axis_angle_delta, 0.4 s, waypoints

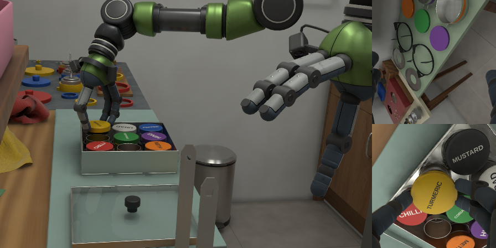R 522 -315 98, 0 -1 -100, -69 -72 1, 50, tips 0 -34 145, 12 33 146, -12 33 146. L 369 360 286, 62 31 -72, -65 -31 -69, 126, tips 0 75 145, 12 -74 147, -12 -74 147. Base. Camera 593 815 457, -22 -93 -30, -97 21 7

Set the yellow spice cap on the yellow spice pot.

right position: -0.1 0.0 -2.6; rotation: 0.06 0.64 -0.76 0.7; gripper: 3.6; thumb: 0.0 1.4 -0.3; index: 0.0 -1.1 -0.2; middle: 0.0 -1.0 -0.2
left position: 0.0 0.0 0.0; rotation: -0.34 0.18 -0.92 0.7
base: 0.0 0.0 0.0
